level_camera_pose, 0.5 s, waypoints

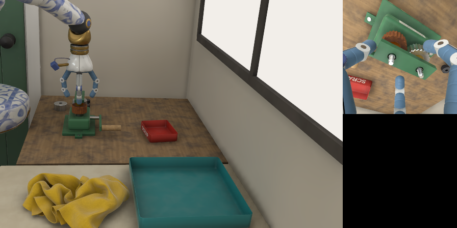R -278 466 1352, 1 100 0, -17 0 98, 80, tips 0 -48 146, 41 24 147, -41 24 147. Base. Camera 586, 3 35 94, 100 -8 0
R431616588501600500483500598080t500500500i500500500m500500500 B500500500

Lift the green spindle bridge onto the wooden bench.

R431617588501600500482500598073t500504500i498499500m502498500
